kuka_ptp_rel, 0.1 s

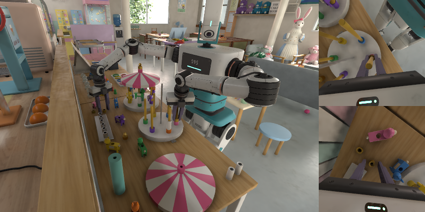R joints 103 39 -124 68 -70 71 -81, 567 -332 19, -1 0 -100, -97 -24 1, 47. L joints 99 37 -101 126 -78 68 -36, 300 56 68, -15 -24 -96, -85 52 0, 20. Torso joints 298. Base. Camera 826 596 549, -53 -70 -48, -81 59 2

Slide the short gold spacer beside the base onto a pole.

R: GRIP(6.5)
L: GRIP(36.4)
